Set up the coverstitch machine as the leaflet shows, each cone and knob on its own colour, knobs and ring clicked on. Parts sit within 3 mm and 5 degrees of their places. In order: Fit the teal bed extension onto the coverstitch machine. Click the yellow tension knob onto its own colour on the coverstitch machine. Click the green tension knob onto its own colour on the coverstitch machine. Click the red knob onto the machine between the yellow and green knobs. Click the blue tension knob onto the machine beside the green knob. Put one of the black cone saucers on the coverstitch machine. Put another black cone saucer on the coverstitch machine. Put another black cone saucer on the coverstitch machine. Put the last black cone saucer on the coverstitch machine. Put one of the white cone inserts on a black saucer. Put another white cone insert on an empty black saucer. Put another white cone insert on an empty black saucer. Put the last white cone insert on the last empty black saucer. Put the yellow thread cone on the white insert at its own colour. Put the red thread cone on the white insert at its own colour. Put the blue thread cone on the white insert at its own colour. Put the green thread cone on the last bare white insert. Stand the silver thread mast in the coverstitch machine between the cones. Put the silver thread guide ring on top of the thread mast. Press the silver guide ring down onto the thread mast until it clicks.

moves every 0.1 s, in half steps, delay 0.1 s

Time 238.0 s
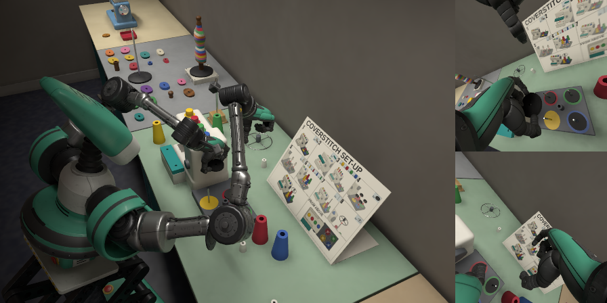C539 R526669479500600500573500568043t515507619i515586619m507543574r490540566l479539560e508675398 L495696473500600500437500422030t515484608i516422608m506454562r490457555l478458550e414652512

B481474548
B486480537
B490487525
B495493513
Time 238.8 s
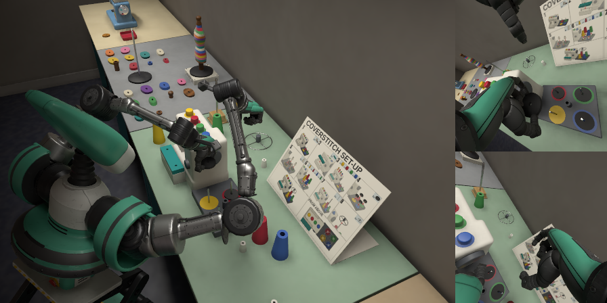C539 R517669488500600500559500581043t515507619i515586619m507543574r490540566l479539560e514675404 L488696476500600500453500412030t515484608i516422608m506454562r490457555l478458550e403652501

hold
hold
hold
L499520502
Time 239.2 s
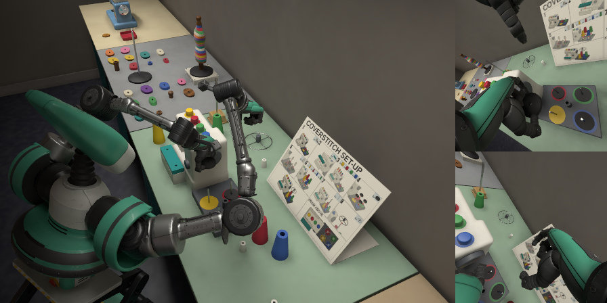C539 R517669488500600500559500581043t515507619i515586619m507543574r490540566l479539560e514675404 L488696476500600500453500412030t516484608i516422608m506454562r490457555l478458550e403652500

L497544503
L495568506
L494576508500498500500
L494576508e512538523
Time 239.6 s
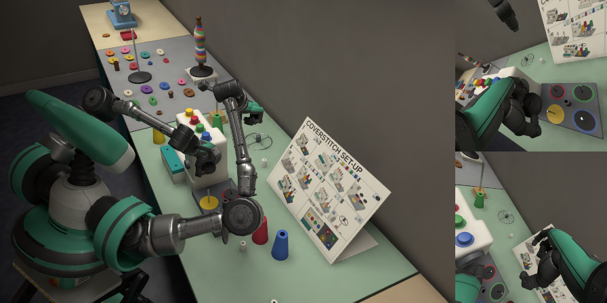C539 R517669488500600500559500581043t515507619i515586619m507543574r490540566l479539560e514675404 L488702476500600500453500412030t516484608i516422608m506454562r490457555l478458550e404655503

L495570506500498500500e513540522
L496560505e510536519
L497544503e510530513
L497526500
